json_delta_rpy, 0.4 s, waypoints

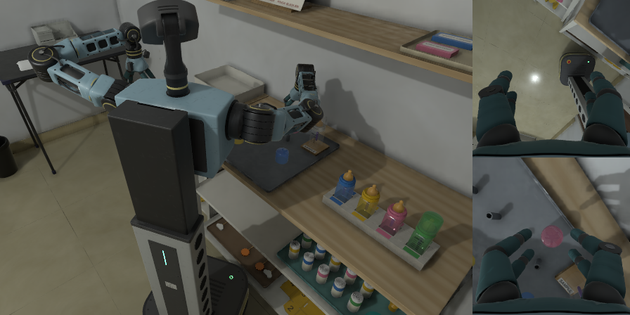R 668 -254 125, 26 11 -96, 37 -93 0, 56, tips 19 -36 131, 19 36 131, -19 36 131, -19 -37 131. L 330 342 289, 0 0 -100, 0 -100 0, 112, tips 19 66 131, 19 -66 131, -19 -66 131, -19 66 131. Base. Camera -681 -446 893, 73 27 -62, 34 -94 0

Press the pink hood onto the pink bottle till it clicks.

{"right": {"position": {"x": -1.2, "y": -2.6, "z": -36.0}, "rotation": {"roll": 0.1, "pitch": -1.0, "yaw": 0.0}, "thumb": {"thumb_x": 0.1, "thumb_y": -0.4, "thumb_z": -0.5}, "index": {"index_x": 0.0, "index_y": 0.1, "index_z": 0.0}, "middle": {"middle_x": 0.0, "middle_y": -0.3, "middle_z": 0.0}, "ring": {"ring_x": 0.0, "ring_y": 0.1, "ring_z": 0.1}}, "left": {"position": {"x": 0.0, "y": -0.3, "z": 0.1}}, "base": {"forward": 0.2, "left": 0.4, "turn_left": 0.0}}
